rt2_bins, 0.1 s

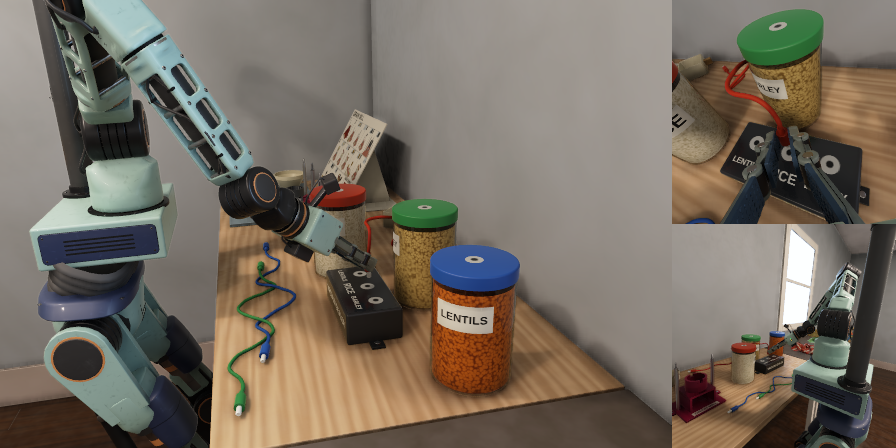R 447 -187 117, 69 39 -62, 50 -87 1, 14. Base. Camera 234 -1060 487, 18 93 -32, 98 -20 -4

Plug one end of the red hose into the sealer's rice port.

0 128 128 126 128 128 128 255 128 128 128
